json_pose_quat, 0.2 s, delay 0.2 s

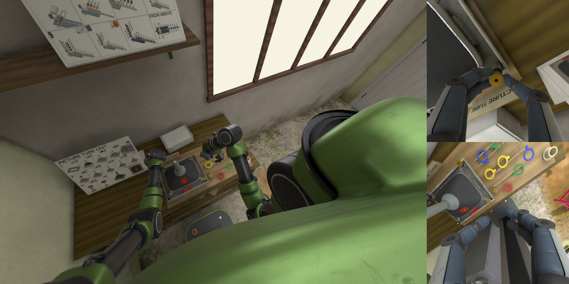R 380 -161 1144, 0 0 -100, -50 -87 0, 29, tips 0 -24 145, 12 22 146, -12 23 146. L 575 154 896, 0 0 -100, 63 78 0, 14, tips 0 15 145, 12 -16 146, -12 -15 146. Base. Camera 95 -30 1820, 47 -23 -85, -43 -90 0
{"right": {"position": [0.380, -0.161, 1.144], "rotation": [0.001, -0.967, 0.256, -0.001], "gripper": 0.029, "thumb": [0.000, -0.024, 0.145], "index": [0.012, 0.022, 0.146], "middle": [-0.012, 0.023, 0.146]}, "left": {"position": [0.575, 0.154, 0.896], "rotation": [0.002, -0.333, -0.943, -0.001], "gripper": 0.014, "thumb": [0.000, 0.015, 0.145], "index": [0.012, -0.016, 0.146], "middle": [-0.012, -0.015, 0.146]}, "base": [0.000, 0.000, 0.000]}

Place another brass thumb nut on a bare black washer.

{"right": {"thumb": [0.000, -0.024, 0.146], "middle": [-0.012, 0.023, 0.147]}, "left": {"position": [0.576, 0.155, 0.895], "gripper": 0.000, "thumb": [0.000, 0.006, 0.142], "index": [0.012, -0.007, 0.143], "middle": [-0.012, -0.007, 0.143]}}
